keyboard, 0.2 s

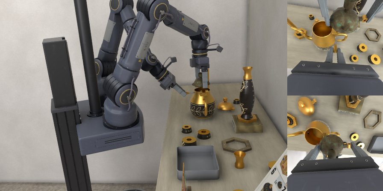R 226 389 1253, 1 100 -6, 9 -6 -99, 103. L 147 444 1287, 69 73 -5, -8 0 -100, 12. Base. Camera 585, -3 32 95, 100 10 0

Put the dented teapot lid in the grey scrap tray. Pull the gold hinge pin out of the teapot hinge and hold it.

R> a11 f6 s47 q3 x16 L> x12
